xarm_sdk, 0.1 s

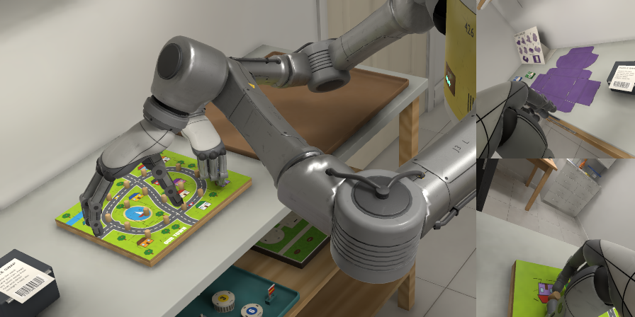R 573 -265 826, 1 5 -100, -30 95 5, 2, tips 18 38 122, 19 65 124, 7 47 74, -11 45 66. L 694 223 1111, -1 0 -100, -97 -26 1, 104, tips 9 10 133, 25 -112 135, 6 -113 135, -11 -113 131. Base. Camera 570 1200 1764, -3 -85 -52, -99 9 -10
right.set_servo_cartesian([572.5, -265.3, 826.0, 177.2, 1.3, -162.4])
right.set_gripper_position(13)
right.move_thumb(17.6, 38.2, 122.3)
right.move_index(19.1, 64.9, 123.9)
right.move_middle(7.3, 47.1, 74.0)
right.move_ring(-10.7, 44.6, 65.6)
left.set_servo_cartesian([693.8, 223.0, 1111.1, 179.7, 0.0, -75.0])
left.set_gripper_position(850)
left.move_thumb(8.8, 9.9, 133.1)
left.move_index(24.9, -112.4, 134.9)
left.move_middle(6.5, -112.6, 135.3)
left.move_ring(-11.3, -113.2, 131.3)
base.move(0.0, 0.0, 0.0)

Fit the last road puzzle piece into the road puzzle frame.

right.set_servo_cartesian([572.9, -264.9, 830.6, 177.6, 1.5, -163.7])
right.set_gripper_position(30)
right.move_thumb(17.6, 36.2, 122.2)
right.move_index(19.1, 66.9, 123.9)
right.move_middle(7.3, 47.1, 74.7)
right.move_ring(-10.7, 44.2, 66.2)
left.set_servo_cartesian([694.0, 223.0, 1111.1, 179.7, 0.1, -75.0])
